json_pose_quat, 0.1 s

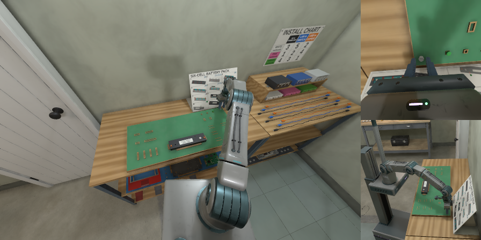R 729 -203 52, 0 0 -100, -26 97 0, 26. Base. Camera 2 149 720, 66 -1 -75, -2 -100 0
{"arm": {"position": [0.729, -0.203, 0.052], "rotation": [0.001, 0.129, -0.992, 0.000], "gripper": 0.026}, "base": [0.000, 0.000, 0.000]}

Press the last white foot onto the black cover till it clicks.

{"arm": {"position": [0.729, -0.203, 0.051], "rotation": [0.000, 0.129, -0.992, 0.001]}}
